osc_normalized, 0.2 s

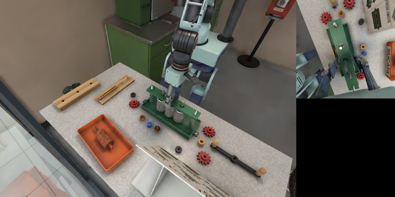R 402 98 140, 1 0 -100, 100 -5 1, 60. Base. Camera 857 280 671, -55 -38 -75, -60 80 2

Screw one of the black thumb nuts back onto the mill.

[0.000, 0.000, 0.000, 0.000, 0.000, 0.000, 0.13, 0.000, 0.000, 0.000]
